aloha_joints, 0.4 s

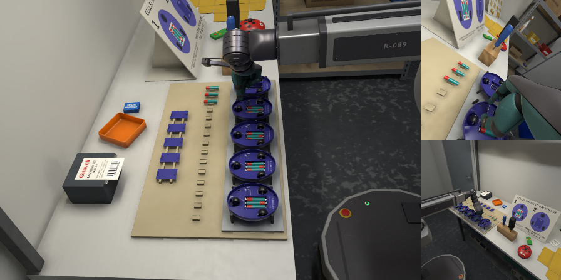R joints 3 86 72 -31 -91 99, 595 -120 88, 1 9 -100, -19 -98 -9, 9, tips 15 28 121, 15 67 123, 7 37 87, -9 31 78, -18 32 70. Torso joints 689. Base. Camera 546 790 778, 13 -71 -69, -99 -8 -10
[0.050, 1.494, 0.072, -0.546, -1.583, 1.724, 0.10, 0.015, 0.028, 0.121, 0.015, 0.067, 0.123, 0.007, 0.037, 0.087, -0.009, 0.031, 0.078, -0.018, 0.032, 0.070, 0.689, 0.000, 0.000, 0.000]

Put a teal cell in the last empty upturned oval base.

[0.148, 1.475, 0.133, -0.616, -1.454, 1.572, 0.06, 0.015, 0.030, 0.122, 0.015, 0.065, 0.123, 0.006, 0.036, 0.087, -0.009, 0.031, 0.077, -0.018, 0.032, 0.071, 0.689, 0.000, 0.000, 0.000]
